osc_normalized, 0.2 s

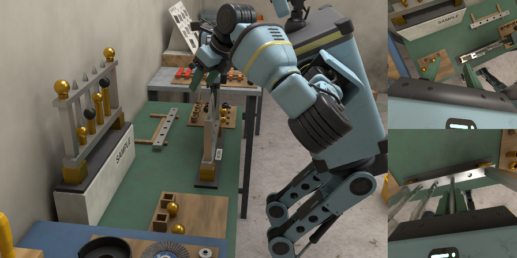R 377 0 208, 0 0 -100, 1 -100 0, 16. L 380 339 396, 41 -29 -86, -57 -82 1, 56. Base. Camera 264 1279 718, 13 -89 -44, -99 -15 0

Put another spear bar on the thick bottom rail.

[0.000, 0.000, 0.000, 0.000, 0.000, 0.000, 0.99, 0.000, 0.000, 0.000, 0.000, 0.000, 0.000, -0.02, 0.000, 0.000, 0.000]
